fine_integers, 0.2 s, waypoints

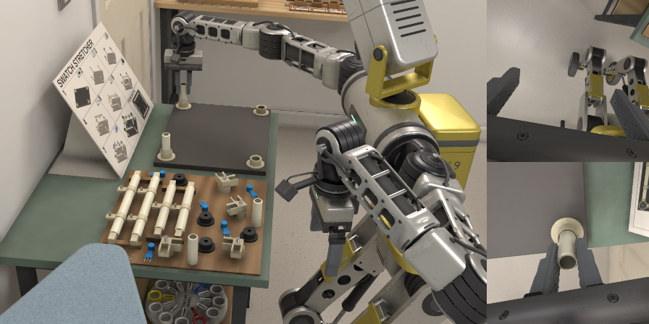R 450 -635 74, 1 0 -100, 100 -8 0, 20. L 239 295 223, 0 0 -100, 0 -100 0, 110. Base. Camera 508 1121 920, -12 -84 -53, -99 11 5
45033,-63501,7357,-23066,-21326,-112,1988,23910,29524,22322,31411,14,-4,11000,0,0,0

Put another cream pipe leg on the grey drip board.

45071,-63436,6050,-23061,-21342,-118,0,23953,29452,22347,31404,18,-8,11000,2,-1,0
